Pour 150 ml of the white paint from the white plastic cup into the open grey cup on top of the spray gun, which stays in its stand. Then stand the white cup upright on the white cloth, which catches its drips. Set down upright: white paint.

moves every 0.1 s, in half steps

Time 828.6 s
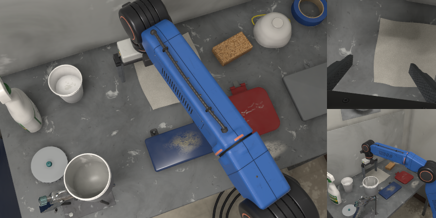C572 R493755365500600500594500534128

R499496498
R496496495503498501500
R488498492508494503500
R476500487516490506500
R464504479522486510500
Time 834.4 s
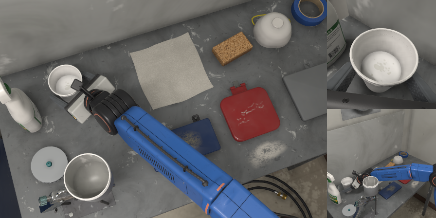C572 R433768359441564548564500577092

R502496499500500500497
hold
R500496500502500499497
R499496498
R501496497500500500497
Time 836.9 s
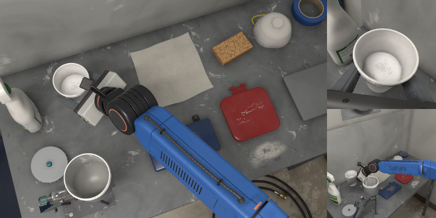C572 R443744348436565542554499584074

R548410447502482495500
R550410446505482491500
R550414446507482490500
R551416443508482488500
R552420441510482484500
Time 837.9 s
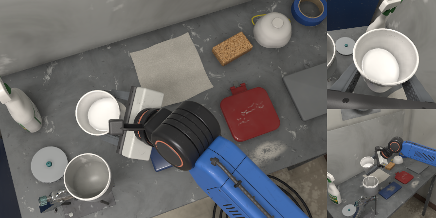C572 R470701316442573536519469593074

R532442437517486484500
R523456445512488488500
R512468459507490492500
R506480471505494496500
R504490485
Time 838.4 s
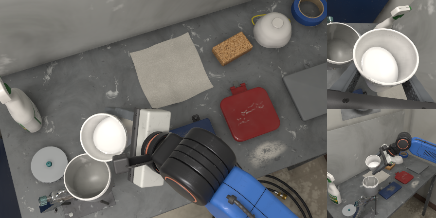C572 R475693305445574538508459591074

hold
hold
hold
hold
hold
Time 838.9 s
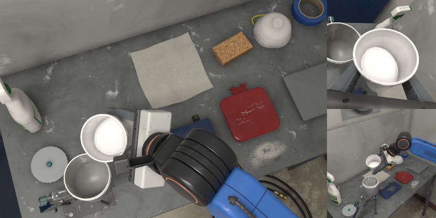C572 R475693305445575538508460591074

R498496496
hold
hold
R501496497
R501496497502500499500
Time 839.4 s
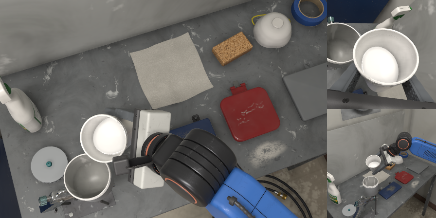C572 R475693305445575538508460591074

hold
R500494496503500497500
R498492496509500491500
R499490498518500487500
R502492499523500483500
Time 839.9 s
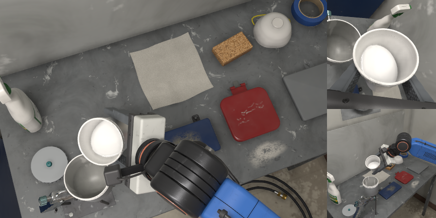C572 R475692305451574545505450587074

R504496500524500480500
R503504503526500479500
R503506503526500479500
R505508502526500479500
R503506501523500483500
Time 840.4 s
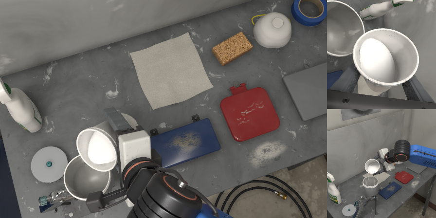C572 R476695306465569563493431572074

R502502499519500485500
R501498497516500488500
R501494497513500490500
R501492497509500491500
R501492497510500493500
